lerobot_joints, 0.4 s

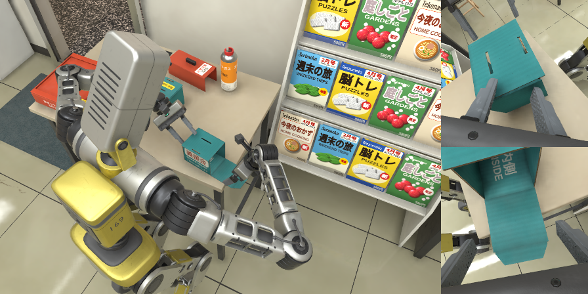R joints 45 58 -53 120 -92 75 -41, 361 -142 51, -2 50 -87, 100 6 1, 108. L joints 63 61 -75 129 -85 46 -69, 341 63 99, 5 -75 -66, -79 38 -48, 46. Torso joints 355. Base. Camera -218 -579 1146, 45 40 -80, 64 -77 -2
{"right_j1.pos": 45.2, "right_j2.pos": 57.5, "right_j3.pos": -52.8, "right_j4.pos": 120.3, "right_j5.pos": -91.8, "right_j6.pos": 75.5, "right_j7.pos": -40.8, "right_grip.pos": 98, "left_j1.pos": 62.7, "left_j2.pos": 61.0, "left_j3.pos": -75.2, "left_j4.pos": 128.7, "left_j5.pos": -84.6, "left_j6.pos": 46.2, "left_j7.pos": -69.4, "left_grip.pos": 42, "t1.pos": 354.9, "forward.pos": 0.0, "left.pos": 0.0, "turn_left.pos": 0.0}

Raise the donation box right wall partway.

{"right_j1.pos": 43.3, "right_j2.pos": 57.0, "right_j3.pos": -53.9, "right_j4.pos": 118.4, "right_j5.pos": -93.2, "right_j6.pos": 74.0, "right_j7.pos": -43.1, "right_grip.pos": 93, "left_j1.pos": 62.7, "left_j2.pos": 60.9, "left_j3.pos": -75.4, "left_j4.pos": 128.4, "left_j5.pos": -84.7, "left_j6.pos": 46.5, "left_j7.pos": -69.3, "left_grip.pos": 42, "t1.pos": 354.8, "forward.pos": -0.1, "left.pos": 0.0, "turn_left.pos": 0.0}
